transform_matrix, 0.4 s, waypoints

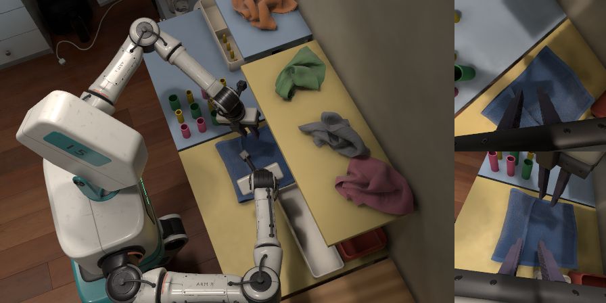R 476 38 92, 11 51 -85, 99 2 14, 34. L 514 191 69, 25 0 -97, 81 -54 21, 31. Base. Camera 267 -600 1515, 9 46 -88, 93 -35 -9
right matrix: -0.086 0.990 0.111 0.476 0.861 0.018 0.509 0.038 0.502 0.139 -0.854 0.092; gripper: 0.034
left matrix: 0.526 0.813 0.251 0.514 0.839 -0.544 0.003 0.191 0.139 0.209 -0.968 0.069; gripper: 0.031
base: 0.000 0.000 0.000

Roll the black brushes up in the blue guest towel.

left matrix: 0.798 0.472 0.375 0.571 0.494 -0.868 0.043 0.167 0.346 0.151 -0.926 0.057
